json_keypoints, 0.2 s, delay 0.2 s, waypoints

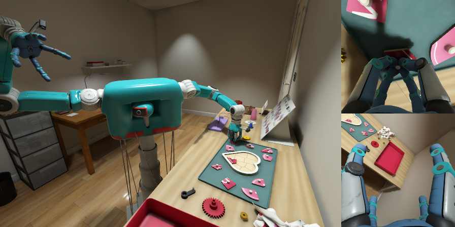R 298 -334 580, 58 63 -53, 68 -72 -12, 126, tips 0 -73 123, 72 0 123, 0 72 123, -72 0 123. L 144 569 29, -1 1 -100, 88 -47 -1, 8, tips 0 10 123, 11 0 123, 0 -11 123, -11 0 123. Base. Camera 926 -108 570, -90 27 -33, 30 95 -4
{"right": {"points": [229.3, -409.1, 642.7, 248.8, -281.1, 588.1, 348.2, -386.8, 571.2], "thumb": [0.0, -72.6, 123.2], "index": [72.4, 0.0, 123.3], "middle": [0.0, 72.4, 123.3], "ring": [-72.4, 0.0, 123.3]}, "left": {"points": [145.0, 567.7, 149.0, 156.4, 562.1, 28.9, 131.9, 575.2, 29.2], "thumb": [0.0, 10.4, 122.6], "index": [10.6, 0.0, 122.8], "middle": [0.0, -10.8, 123.3], "ring": [-10.6, 0.0, 123.0]}, "base": [0.0, 0.0, 0.000]}

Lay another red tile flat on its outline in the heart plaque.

{"right": {"points": [229.3, -408.7, 642.5, 249.8, -280.9, 587.9, 348.3, -387.4, 571.0]}, "left": {"points": [190.9, 527.1, 189.3, 196.4, 519.4, 69.2, 183.9, 535.1, 69.3], "thumb": [0.0, 5.6, 120.3], "index": [2.5, 0.0, 118.5], "middle": [0.0, -2.0, 118.4], "ring": [-2.3, 0.0, 118.8]}, "base": [0.1, 0.0, 0.000]}
